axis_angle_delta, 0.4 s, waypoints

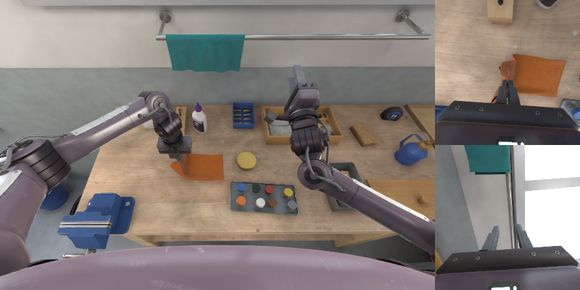R 602 -220 383, 98 0 17, -17 0 98, 37. L 508 146 78, 4 -1 -100, 0 -100 1, 2. Base. Head 0 56. Camera 127 0 738, 56 0 -83, 0 -100 0

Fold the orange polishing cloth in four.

right position: -0.1 0.0 0.1; rotation: 0.05 0.98 -0.21 0.8
left position: 0.0 -5.0 1.0; rotation: -0.99 0.04 -0.09 2.6; gripper: 0.3
base: 0.0 0.0 0.0
